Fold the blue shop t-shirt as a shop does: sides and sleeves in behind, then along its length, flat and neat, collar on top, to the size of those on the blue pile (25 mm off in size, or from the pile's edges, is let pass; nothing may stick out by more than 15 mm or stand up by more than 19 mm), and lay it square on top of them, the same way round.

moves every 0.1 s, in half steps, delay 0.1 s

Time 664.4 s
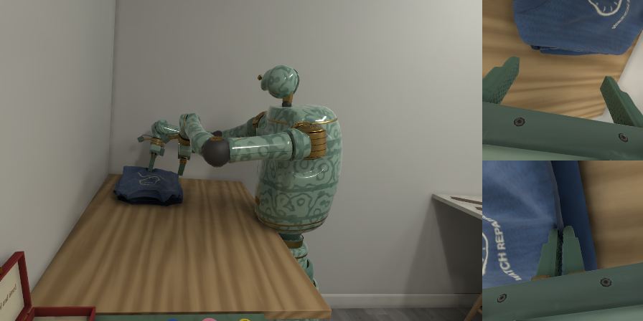C511 R398614695486596477481520596004e477569718 L445586624480585549484448584100e487552533

R501498509502500499500
R500498507
hold
hold
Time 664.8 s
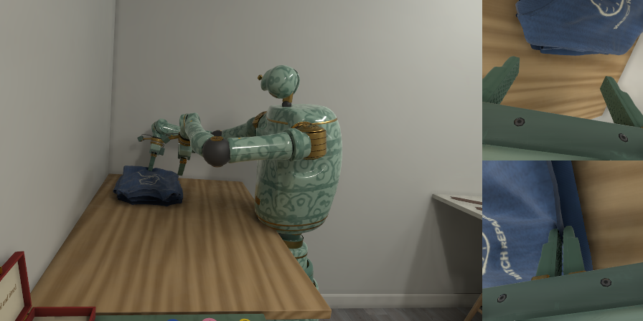C511 R397614697487597478481520596004e476569718 L445586624480585549484448584100e487552533

hold
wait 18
R501506502
R502514503498500501500
R499518503
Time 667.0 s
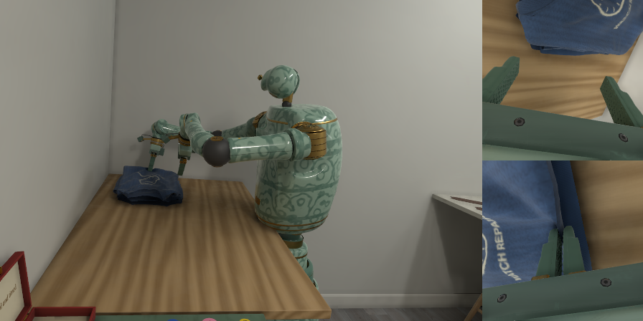C511 R397615697487597478481520596004e476569718 L445586624480585549484448584100e487552533

R499518503
R501516502
R502514503500500500504
R500508507
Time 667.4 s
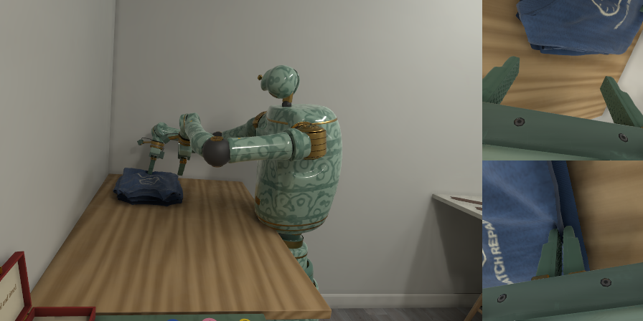C511 R397619697486596477481520596004e477571717 L445586624480585549484448584100e487552533

R499504510500500500515
R497500511
R498500513501500502512
R498498513
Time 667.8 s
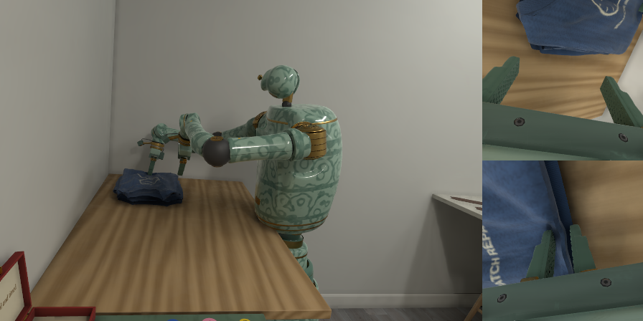C511 R396620699487596477481520596020e476571717 L445586624480585549484448584100e487552533

R500494512500500500508
R501488509
R501480506500502500504
R499470503
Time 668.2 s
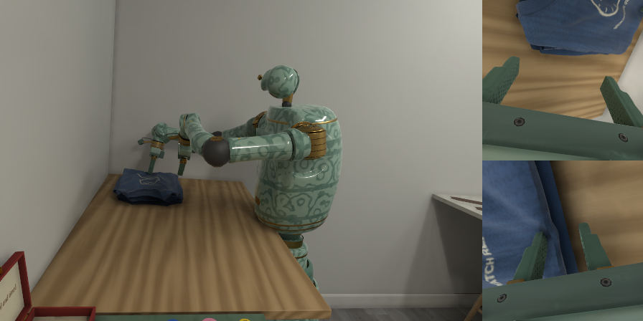C511 R396618702486596477481520596044e476570717 L445586624480585549484448584100e487552533

R498462501501500502511
R498450497504500502500
R495440491506500506515
R490428478507500508500
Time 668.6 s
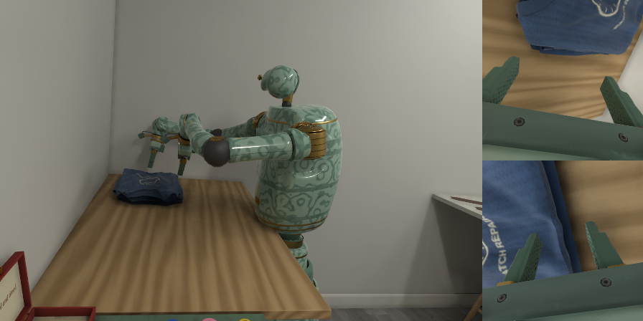C511 R396609702484596479481518596068e476567719 L445586624480585549484448584100e487552533

R485422467508500509515
R479420452508500509500
R476424442508502509515
R471430431508502509500
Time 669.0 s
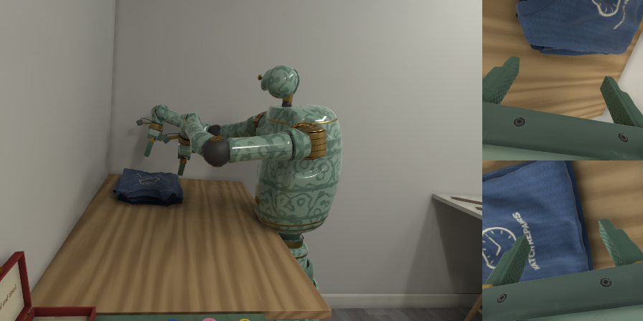C511 R392593693478596484480511597098e473562718 L445586624480585549484448584100e487552533

R470436425507500508500
R470444420506500506500
R471452427503500505500
R482472453
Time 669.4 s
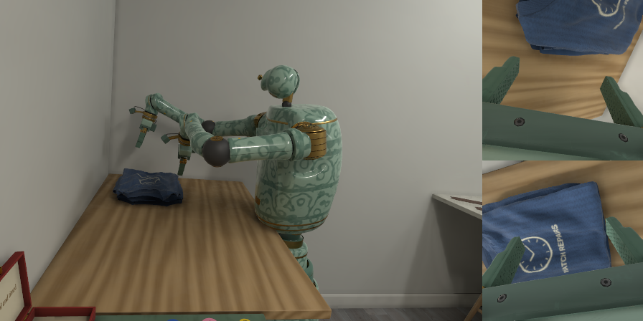C511 R385580677473596489481506598099e465556708 L445586624480585549484448584100e487552533

R495490484
R502498499
hold
B500499499
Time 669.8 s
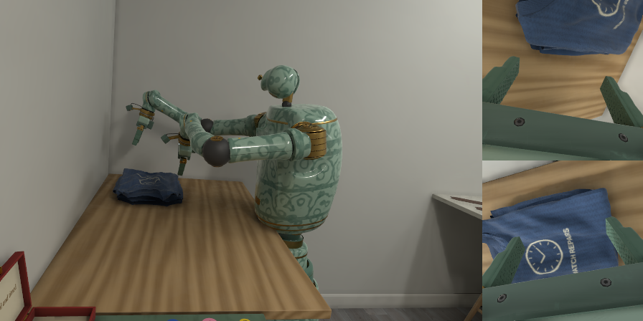C511 R384577673472595489480505598099e462554703 L445586624480585549484448584100e487552533

B501491494
B503479486
B504471481
B504473481
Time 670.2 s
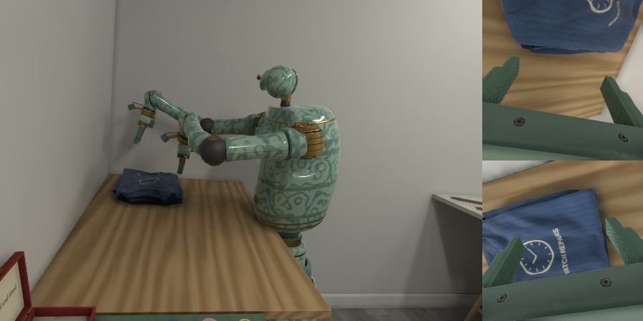C511 R384577683471595490483505598099e462554709 L443586632482585550486448584100e484552539

B502484489
hold
hold
hold
